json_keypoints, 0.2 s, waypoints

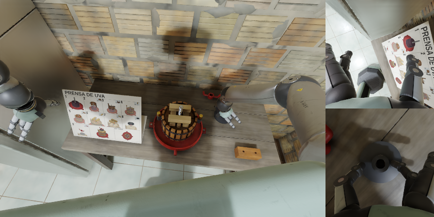R 560 -474 30, 21 -38 -90, -86 -50 1, 60, tips 0 -45 145, 23 103 129, 0 33 147, -23 100 131. L 504 438 332, 26 33 -91, 77 -64 0, 126, tips 0 76 145, 23 -102 129, 0 -74 146, -23 -101 130. Base. Camera 125 -10 870, 54 -8 -84, -15 -99 0
{"right": {"points": [534.6, -427.8, 138.2, 595.1, -453.5, 30.1, 525.5, -493.9, 30.7], "thumb": [0.0, -44.8, 144.9], "index": [23.0, 102.6, 129.0], "middle": [0.0, 33.4, 146.6], "ring": [-23.0, 100.3, 131.3]}, "left": {"points": [472.0, 398.4, 441.1, 560.1, 391.3, 332.0, 447.3, 484.2, 332.6], "thumb": [0.0, 76.2, 145.0], "index": [23.0, -102.4, 129.1], "middle": [0.0, -73.9, 146.5], "ring": [-23.0, -101.4, 130.3]}, "base": [0.0, 0.0, 0.000]}

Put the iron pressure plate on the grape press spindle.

{"right": {"points": [534.6, -428.8, 137.6, 591.5, -456.9, 29.7, 529.6, -492.2, 29.8], "thumb": [0.0, -39.7, 144.9], "index": [23.0, 103.1, 128.5], "middle": [0.0, 28.4, 146.6], "ring": [-23.0, 102.2, 129.5]}, "left": {"points": [472.1, 398.2, 441.2, 560.3, 391.2, 332.0, 447.5, 484.0, 332.7], "thumb": [0.0, 75.9, 145.1], "index": [23.0, -102.2, 129.4], "middle": [0.0, -74.5, 146.7], "ring": [-23.0, -102.4, 129.2]}, "base": [-0.5, -0.4, 0.000]}
